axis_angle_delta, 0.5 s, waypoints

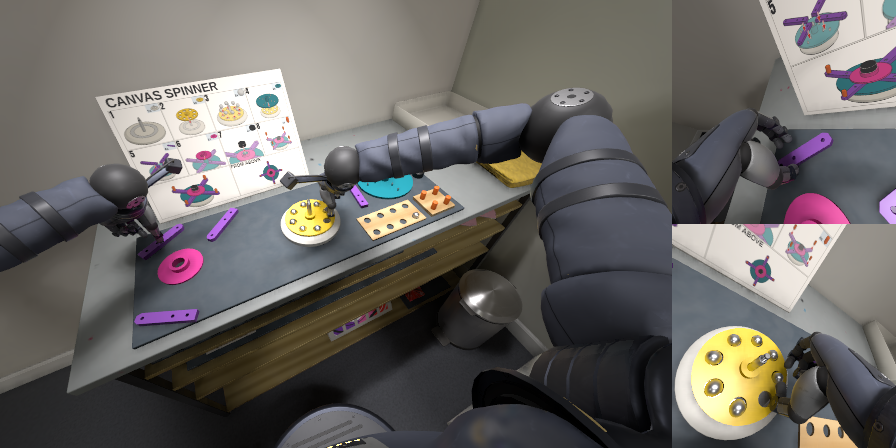R 587 -158 898, 0 -1 -100, 99 -10 0, 12, tips 18 28 107, 17 66 108, 7 43 73, -10 41 63, -22 40 57. L 633 266 900, 0 0 -100, -74 -68 0, 32, tips 15 -23 125, 24 -70 126, 6 -70 125, -10 -40 66, -21 -39 59. Base. Camera 126 -25 1358, 64 -22 -74, -32 -95 0

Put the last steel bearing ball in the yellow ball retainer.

right position: -4.8 -15.1 1.8; rotation: 0.03 0.01 1.00 10.0; gripper: 1.2; thumb: -0.1 0.0 0.0; index: 0.0 0.0 0.0; middle: 0.0 0.0 0.1; ring: 0.0 0.0 0.3; little: 0.0 -0.1 0.3
left position: 0.0 0.0 0.0; gripper: 3.2; thumb: 0.0 0.1 0.0; index: 0.0 0.0 0.0; middle: 0.0 -0.1 0.0; ring: 0.0 0.0 0.0; little: 0.0 0.0 0.0
base: 0.0 0.0 0.0
